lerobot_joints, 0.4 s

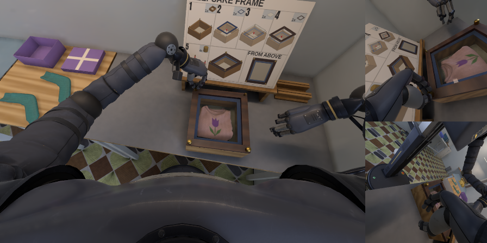R joints -26 55 27 118 100 -96 -102, 304 -361 917, 24 10 -97, -38 93 0, 28, tips 14 25 125, 24 68 125, 6 68 126, -10 40 66, -21 39 60. L joints 51 15 -58 88 66 -71 -25, 507 -58 909, -1 0 -100, -15 99 0, 3, tips 15 -38 124, 23 -56 126, 6 -56 125, -10 -40 66, -21 -39 59. Torso joints 730. Base. Head 0 66. Camera 110 0 1418, 41 0 -91, 0 -100 0
{"right_j1.pos": -25.7, "right_j2.pos": 54.5, "right_j3.pos": 27.4, "right_j4.pos": 117.8, "right_j5.pos": 100.0, "right_j6.pos": -95.8, "right_j7.pos": -102.4, "right_grip.pos": 29, "right_thumb_x.pos": 14.4, "right_thumb_y.pos": 24.9, "right_thumb_z.pos": 124.6, "right_index_x.pos": 24.0, "right_index_y.pos": 68.3, "right_index_z.pos": 125.4, "right_middle_x.pos": 6.0, "right_middle_y.pos": 67.9, "right_middle_z.pos": 125.5, "right_ring_x.pos": -9.8, "right_ring_y.pos": 40.3, "right_ring_z.pos": 65.8, "right_little_x.pos": -21.0, "right_little_y.pos": 38.7, "right_little_z.pos": 59.6, "left_j1.pos": 51.4, "left_j2.pos": 15.0, "left_j3.pos": -58.2, "left_j4.pos": 88.1, "left_j5.pos": 66.3, "left_j6.pos": -71.0, "left_j7.pos": -24.8, "left_grip.pos": 3, "left_thumb_x.pos": 14.8, "left_thumb_y.pos": -37.9, "left_thumb_z.pos": 124.3, "left_index_x.pos": 23.5, "left_index_y.pos": -55.8, "left_index_z.pos": 125.6, "left_middle_x.pos": 6.2, "left_middle_y.pos": -55.6, "left_middle_z.pos": 125.4, "left_ring_x.pos": -9.8, "left_ring_y.pos": -40.1, "left_ring_z.pos": 66.2, "left_little_x.pos": -21.4, "left_little_y.pos": -39.1, "left_little_z.pos": 59.5, "t1.pos": 730.2, "forward.pos": 0.0, "left.pos": 0.0, "turn_left.pos": 0.0, "pan.pos": -0.1, "tilt.pos": 65.9}

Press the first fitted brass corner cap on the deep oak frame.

{"right_j1.pos": -25.5, "right_j2.pos": 54.7, "right_j3.pos": 27.1, "right_j4.pos": 117.7, "right_j5.pos": 100.0, "right_j6.pos": -95.7, "right_j7.pos": -102.3, "right_grip.pos": 29, "right_thumb_x.pos": 14.6, "right_thumb_y.pos": 24.5, "right_thumb_z.pos": 124.1, "right_index_x.pos": 24.0, "right_index_y.pos": 68.3, "right_index_z.pos": 125.3, "right_middle_x.pos": 6.0, "right_middle_y.pos": 68.0, "right_middle_z.pos": 125.5, "right_ring_x.pos": -9.8, "right_ring_y.pos": 40.2, "right_ring_z.pos": 65.8, "right_little_x.pos": -20.8, "right_little_y.pos": 38.7, "right_little_z.pos": 59.6, "left_j1.pos": 50.6, "left_j2.pos": 15.1, "left_j3.pos": -58.4, "left_j4.pos": 87.5, "left_j5.pos": 66.0, "left_j6.pos": -70.1, "left_j7.pos": -25.7, "left_grip.pos": 2, "left_thumb_x.pos": 14.6, "left_thumb_y.pos": -38.0, "left_thumb_z.pos": 124.3, "left_index_x.pos": 23.5, "left_index_y.pos": -55.8, "left_index_z.pos": 125.6, "left_middle_x.pos": 6.3, "left_middle_y.pos": -55.8, "left_middle_z.pos": 125.6, "left_ring_x.pos": -9.9, "left_ring_y.pos": -40.0, "left_ring_z.pos": 65.9, "left_little_x.pos": -21.1, "left_little_y.pos": -39.1, "left_little_z.pos": 59.1, "t1.pos": 730.1, "forward.pos": 0.0, "left.pos": 0.0, "turn_left.pos": 0.0, "pan.pos": 0.0, "tilt.pos": 65.9}
